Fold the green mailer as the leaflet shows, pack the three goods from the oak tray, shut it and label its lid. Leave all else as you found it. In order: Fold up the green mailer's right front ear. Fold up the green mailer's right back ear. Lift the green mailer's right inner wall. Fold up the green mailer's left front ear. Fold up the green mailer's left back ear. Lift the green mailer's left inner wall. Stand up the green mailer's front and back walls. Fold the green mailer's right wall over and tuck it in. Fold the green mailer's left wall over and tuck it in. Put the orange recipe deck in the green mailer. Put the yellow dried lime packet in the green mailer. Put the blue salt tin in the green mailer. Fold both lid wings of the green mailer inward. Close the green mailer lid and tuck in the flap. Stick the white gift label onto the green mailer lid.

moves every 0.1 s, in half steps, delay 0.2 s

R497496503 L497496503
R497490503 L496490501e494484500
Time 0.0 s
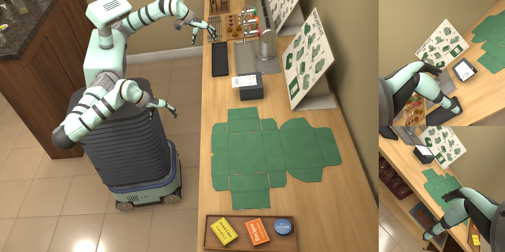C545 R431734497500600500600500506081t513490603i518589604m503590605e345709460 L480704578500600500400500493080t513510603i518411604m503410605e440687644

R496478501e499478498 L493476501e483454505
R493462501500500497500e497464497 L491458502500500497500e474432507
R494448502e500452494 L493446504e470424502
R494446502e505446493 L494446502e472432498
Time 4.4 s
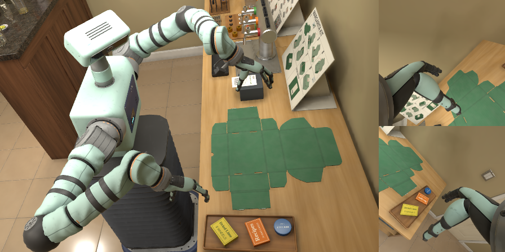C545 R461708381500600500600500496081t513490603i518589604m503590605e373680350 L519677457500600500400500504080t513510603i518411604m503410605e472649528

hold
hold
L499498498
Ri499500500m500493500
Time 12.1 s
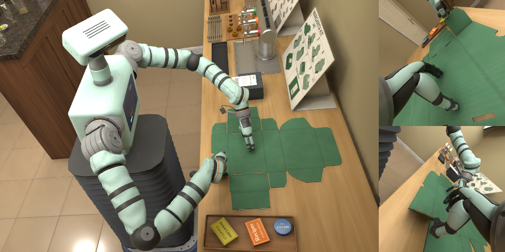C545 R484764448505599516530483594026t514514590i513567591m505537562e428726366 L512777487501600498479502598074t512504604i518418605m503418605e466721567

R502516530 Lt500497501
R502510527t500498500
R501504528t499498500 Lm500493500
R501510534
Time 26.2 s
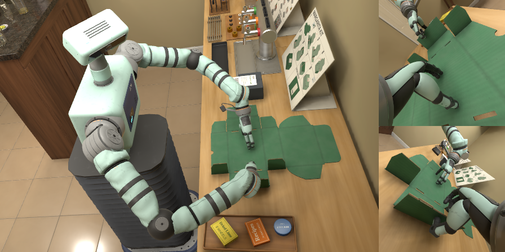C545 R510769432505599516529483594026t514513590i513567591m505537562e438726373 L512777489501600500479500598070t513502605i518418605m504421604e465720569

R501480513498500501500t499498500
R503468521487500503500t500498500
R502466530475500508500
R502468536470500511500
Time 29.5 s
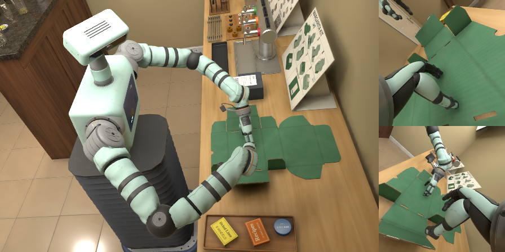C545 R510740434505598517529482594075t513493603i516588604m503574605e442711367 L512777489501600500479500598070t513502605i518418605m504421604e465720569

Rt499498500i501501500
hold
hold
hold
R500500537496500501500t500502501i500493501m500497500
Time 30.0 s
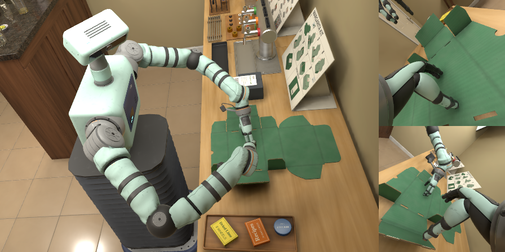C545 R510740434505598517529482594081t512490603i518589604m503589605e442711367 L512777489501600500479500598070t513502605i518418605m504421604e465720569

R502502572493500504500t500504501m500495500 Lt500503500i500499500m500496501
R504500595490500504500t500505501i500495501m500495500 Lt500504500i500498500m500494501
R503500606487500503500t500504501i500497501m500499500 L498512507t500505499i500497500
R503502609487500503500t501514503i500490502m500496501 L498486507t500505499m500493501
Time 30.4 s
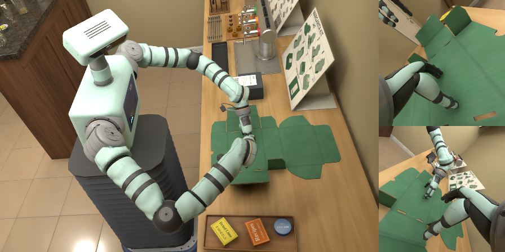C545 R510741447503599512529488595079t512493604i518583605m503585605e449711373 L512777489501600500479500598071t513502605i518416605m504421604e465720569

R504504605490500504500t500502500i500501500m500498500 L497454503t500504499m499493501
R501514595491500502500t500507501i500496500m500496500 L499424498m499497500
R496530581493500501500t500494498i500505499m500500499 L496414501
R494552551494500500500t500496499m500501500 L484414512497500500500t500499500m500501500
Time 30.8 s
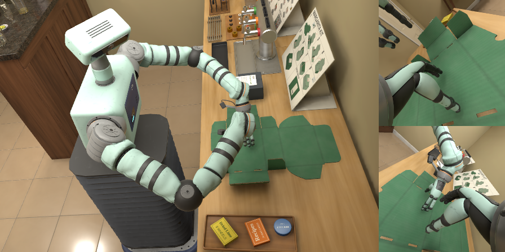C545 R512744472500600502530498595066t513501606i518578606m503582605e462710389 L512766490500600500479500598080t513508604i518414605m503413605e467716572

R494570524t500495499 L470420524494500500500
R492588512i499515498m503508502 L451432535489500496500
R498590504i499522497m502502501 L432460549485502495500m502495499
R504588499i498517496 L421480564485504495500i499497499m506494499
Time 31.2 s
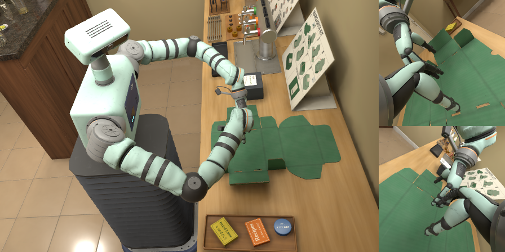C545 R510755477501600502529498596070t513496605i521574607m502585605e462717395 L507755497500600496477504597076t513507604i518417606m498419606e463709583

R500578500i496509497m501499500 L422492571485504495500m507495499
R497564497i499498500m500498500 L432498565486502496500m502499500
R497550497i500494502 L447500552490502498500m500501500
R499536496 L470500526
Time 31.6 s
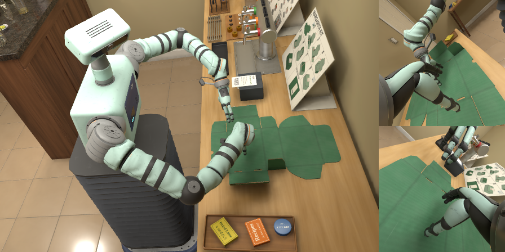C545 R511774477500600500529500596077t513496605i517587604m504583606e459725399 L490753513504599484478516596080t513506604i517414605m504413605e447707601

R499526496i500497501 L490500506
R499516496 L499500498500500500500
R499516496
hold
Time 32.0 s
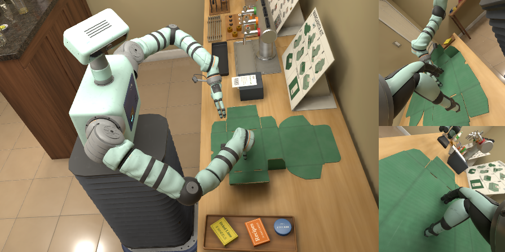C545 R511777477501600501530499596075t512495605i518583606m504582605e458727400 L487753515504598483479518596080t513506604i517414605m504414605e442706604

Rm500501501
Rt501502500
hold
Ri500500499m499502501 L502496499
hold
Rm499502502 L500496497
Rt500503500
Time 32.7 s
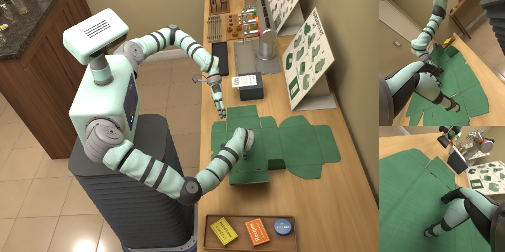C545 R511777477501600501529499596075t513495604i518582605m504582604e458727400 L488753515504598483479517596080t513506604i517414605m504414605e442706604

hold
Rt501503501i500500501 L500498500
Lm500501500
Rt501503501 Lt500501500i499499500m500512499
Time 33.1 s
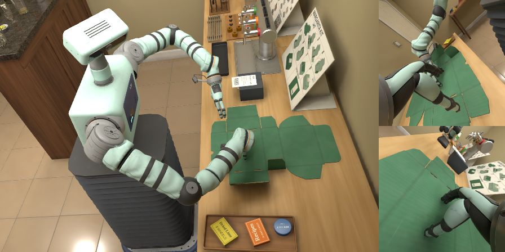C545 R511777477501600502529498596075t513495604i518583605m504583605e458727400 L487753514504598483479517596080t513506604i517414605m504414605e442706604

Rt501504501m498502502 Lt500503499i497498499m500533488
Lt500503499i496498499m501544470
Lt500503499m502534461
Li498497499
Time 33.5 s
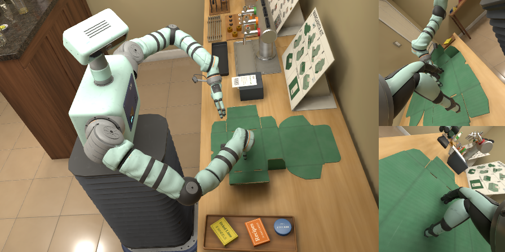C545 R511777477501600502529498596075t513495604i518583606m504582605e458727400 L487753514504598483479517596065t513509604i515414605m504448592e442706604

Lm501504486
Rt501504501
Rm498503501 Lm500500498
Lt500498501i500501500
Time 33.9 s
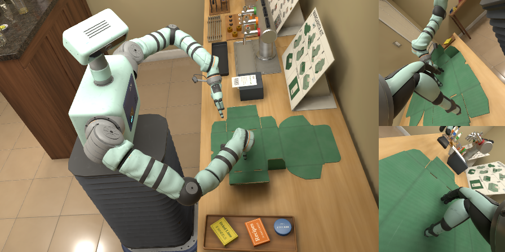C545 R511777477501600502529498596074t512495604i518583606m504582605e457728400 L487753514504598483479517596060t513511603i513411604m505464563e442706604

L501506502t500491500i500506502
L501516504t500487495i500510497
Rt501504501 L501524507t500486489i500515490
L501526507t500488488i500512487
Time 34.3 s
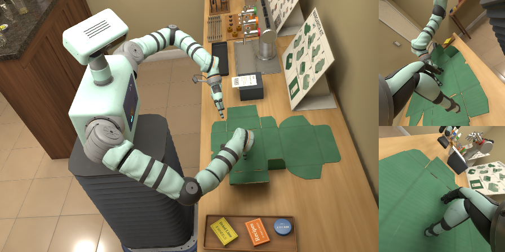C545 R511777477501600502529498596074t512496605i518583606m503583605e458727400 L487755515504598483479517596044t513499602i513421604m505464562e442707604

L501524507t500494494i500507492
L500524506t500493497i500504500m500500499
L502524506t500500498i500501498m499500500
L502524506t500498500i500503499
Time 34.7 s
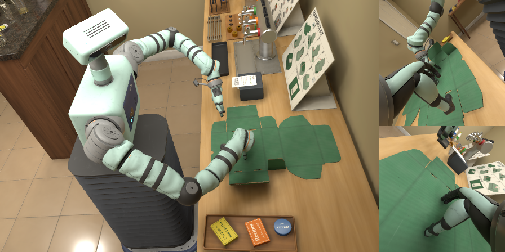C545 R511777477501600502529498596074t512496605i518583606m503583605e458727400 L487761517504598483479518596029t513489592i513432595m505464562e440710604

L501524507t501491499i502511496m500500498
L501524507t500500499i500498499m501500500
Rt502504500 L501524507i499497499
L501524507m500500501
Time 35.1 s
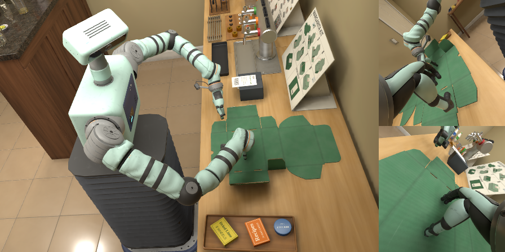C545 R511777477501600502529498596074t512496605i518583606m503583605e458727400 L488766518504598483479517596021t513485592i514438592m505464561e439713604

Rt502505500 L501524507
L500524506
L501524507
L501524507
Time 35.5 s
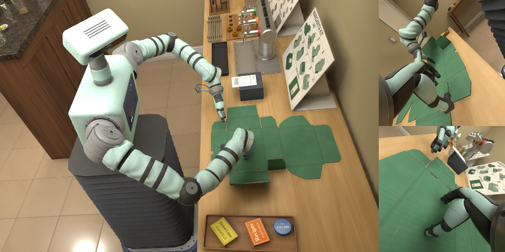C545 R511777477501600502529498596075t513496604i518583606m503583605e457727400 L488773520504598483479517596028t513489591i513433592m505464562e438716603

L501516504
L500506503
Rt502505502
hold
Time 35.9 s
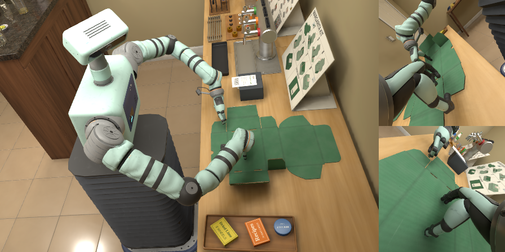C545 R511777477501600502529498596074t513496604i518583606m503583605e457727400 L487776521504598483479517596028t513489591i513433592m505464562e437718603

hold
L502504499
L500516497
Rt501503501m499501501 L500520497
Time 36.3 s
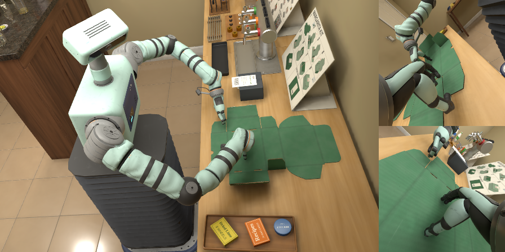C545 R511777477501600502529498596074t513496605i518583606m503583605e458727400 L488777521504598483479517596028t513489591i513433592m505464562e437718603

Rt500507501i500497500m500498500 L502518496
Rt500512501i500493501m500496500 L500510494
Rt500515501i500492501m500495500 L499502490
Rm500496501 L498502489
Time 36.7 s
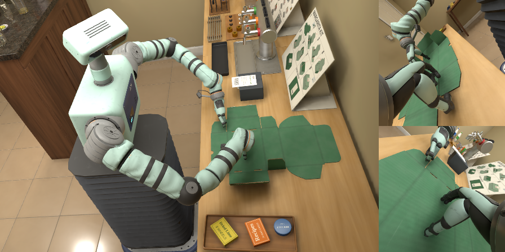C545 R511777477501600501529499596073t513496605i518580606m504582604e458727400 L488780520504598483479517596029t513489591i513433592m505464562e437720601

Rt500511501i500496501m500497501 L498502489
Rt500507501i500497500m500498501 L499496490
Rt500504501i500499500m500499501 L501488492t501499500
Rt500502501 L501476492
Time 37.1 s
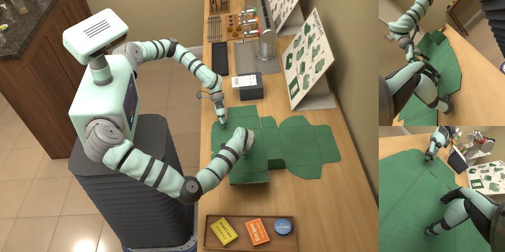C545 R511777477500600501530499596070t513498605i518580606m504581605e458727400 L488780518504599484479517596030t512491591i513433592m505464562e437721601

Rt500502500i500501500m500500501 L499468490t501497499
Rt500501500 L498464486
Ri500502500m500501501 L498462480t501497498
Rt500501500 L499464474t501497498
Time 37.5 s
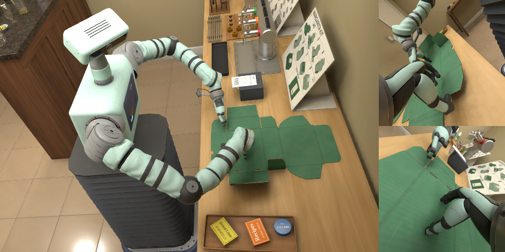C545 R511777477501600501530499596070t513498605i518580606m504581605e458727400 L487773517504599483479517596030t512490591i513433592m505464562e438718602

Rt501500500 L499466469t501497498
L498470464
L498476462t501497499
L498482459t501498499
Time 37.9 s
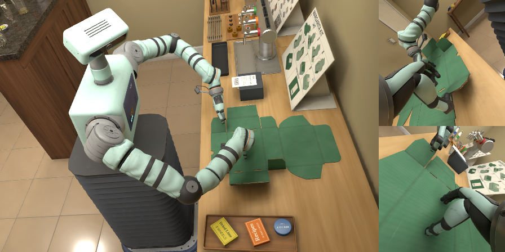C545 R511777477501600501530499596071t512497605i518581606m504581605e458727400 L487766512504599484479517596027t513488590i513433592m505464562e442715601

L499490456
L498500462t500501500
Rt500499500 L499512469t500502500
L499512469t500502500
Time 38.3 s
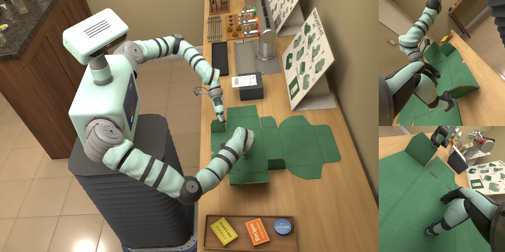C545 R511777477501600501530499596071t513498605i518581606m504581605e458727400 L487764504504599484479517596026t514487590i513433592m505464562e447716597

Ri500501500 L498504470t500502500
L498508467t500502500
L498514462t500502500
L498524459
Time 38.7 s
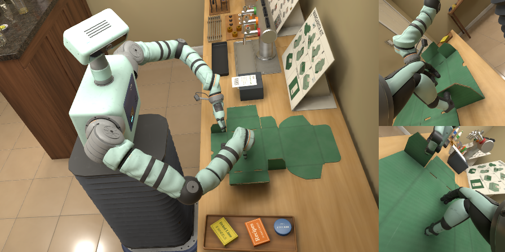C545 R511777477501600501530499595071t513498605i518582606m504581605e458727400 L487767497504598483479517596028t513488590i513433592m505464562e449721592

L498536459
L498542464
L498540473t499501500
L498528483
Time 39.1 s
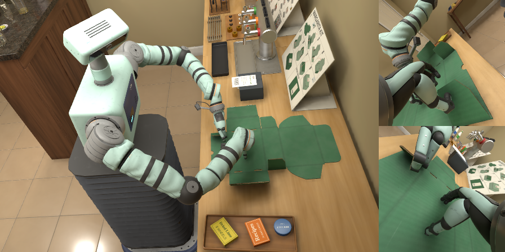C545 R511777477501600501530499596071t513498605i518582606m504581605e458727400 L486774490504598483479517596028t513489590i513433592m505464562e451727585

L501514492
L500506497
L500506497
Rt501500500
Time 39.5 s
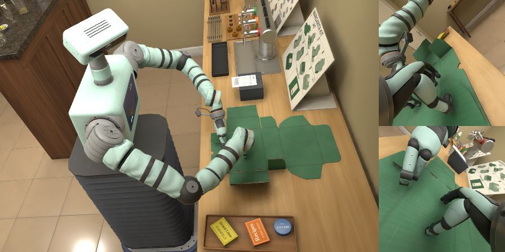C545 R511777477501600501530499595071t512498605i518582606m504581605e458727400 L486777488504598483479517596029t512490591i513433592m505464562e451730582

Lt501500500
Lt501499500
L500492503
L501472513
L501454526
L502452538
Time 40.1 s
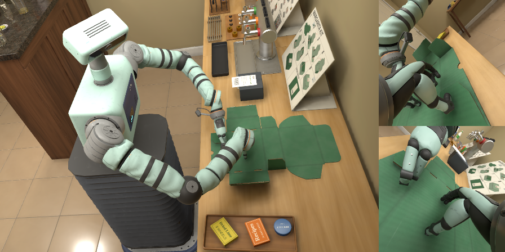C545 R511777477501600501530499596071t513498605i518582606m504581605e458727400 L486775489504599483479517596028t513489591i513433592m505464562e451728584

Rt500499500 L503458546
L502466548
L510462542
L521450530
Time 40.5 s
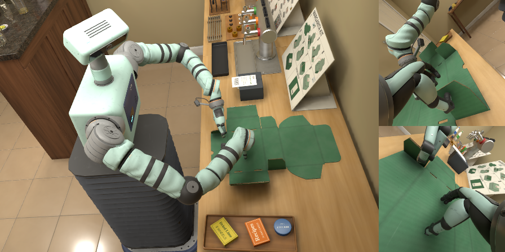C545 R511777477501600501530499596071t513498605i518582606m504581605e458727400 L487767497505598483479518596028t513489591i513433592m505464562e449720593

Rt500501500i500499500 L546460526
Rt500502500i500498500 L581480525
L599494525
Ri500499500 L603498524
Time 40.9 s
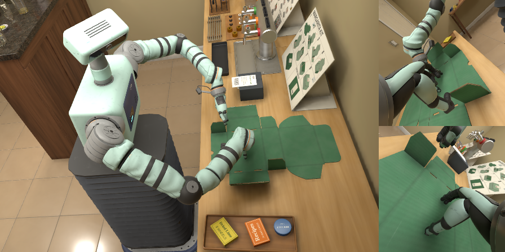C545 R511777477501600501530499596071t513498605i518581606m504581605e458727400 L497758505504598483479518596028t513489591i513433592m505464562e451713595

Rt500501500 L602502525
Ri500501500 L602506528
Rt500500501 L600512532
L601518534
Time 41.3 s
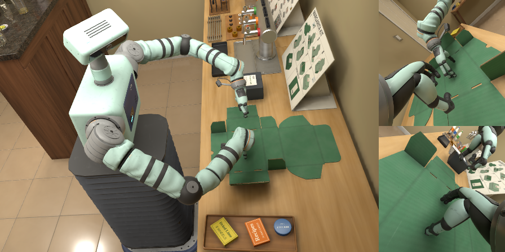C545 R511777477501600501530499596071t513498605i518581606m504581605e458727400 L520759512504598483479518596028t513489591i513433592m505464562e459714586

L583532528
Rt500502500i500499500 L557550519
Rt500506500i500496500m499499501 L532560509
Rt500511501i500493501m499497501 L511564504
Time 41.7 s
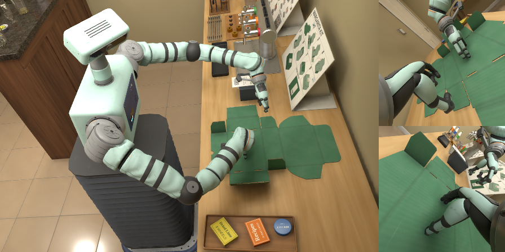C545 R511777477501600501530499595071t513498606i518581606m504581605e458727400 L537764518504598482479518596028t513489591i513433592m505464562e467716572

Rt500511501 L500548500
R498516494t500507501i500497501m499498501 L499520498
Rt500505500i500499500m500499500
Rt500503500
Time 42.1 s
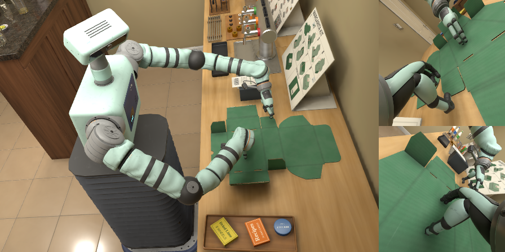C545 R511777477501600501530499596070t513498605i518580606m504582605e458727400 L540776519504598483479518596028t513489591i513433592m505464562e467720566

Rt500502500i500500499m500500501
R498512494t500501500i500501500 L500506497
R498508494 L499516496
R499504496t500499500 L498520494
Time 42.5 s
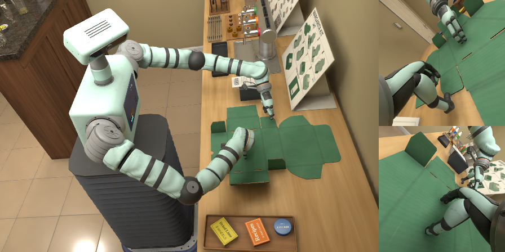C545 R511777477500600500530499596070t513498605i518580606m504582604e458727400 L540776519504598483479517596028t513489591i513433592m505464562e467720565

R499500496t500499500 L499516493
R498498494i500501500 L498508489
R496498493m499500500 L497500487
R498500489 L495500486
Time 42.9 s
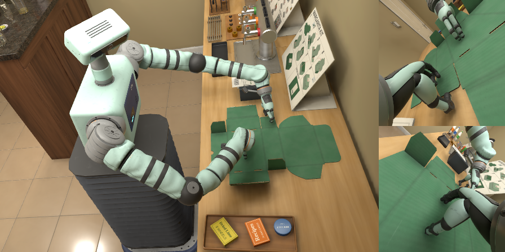C545 R511777477500600501529499596072t513498605i518581606m505583605e458727399 L540780517504598483479517596028t513489591i513433592m505464562e468721563

R498500486t500501500i500499500m499499500 L495500483
R498498486 L495500483
R498498486 L497500484
R499504490 L496500490
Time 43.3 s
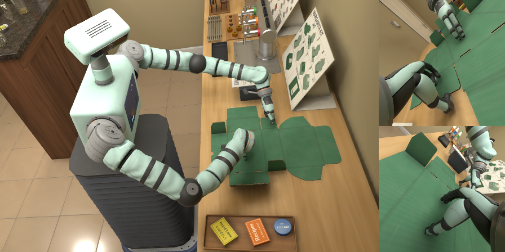C545 R511777475500600500530499596072t513498605i518581606m504583605e457727398 L540780515504599483479517596028t513489591i513433592m505464562e468721561

R499512496t500499500i500501500 L495500497
R497516497
hold
hold
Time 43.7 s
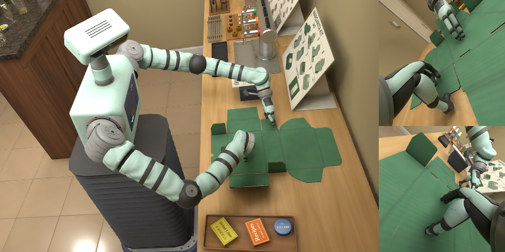C545 R511777473501600501530499596072t513498605i518582606m503582605e457727397 L540780513504599483479517596028t512489591i513433592m505464562e468721561

hold
L500502497
L502502496
L502502493t501500500
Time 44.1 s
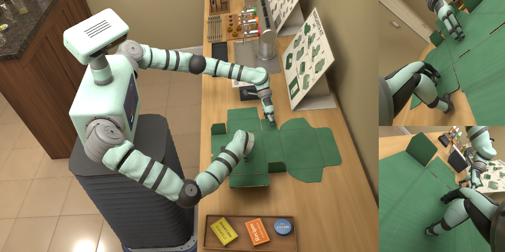C545 R511777474501600500530499596072t512498605i518582606m503582604e457727397 L540780513504599483479517596028t513489591i513433592m505464562e468721561

L499500490t501500500
L499492490
L499484490
L499472490t501498499
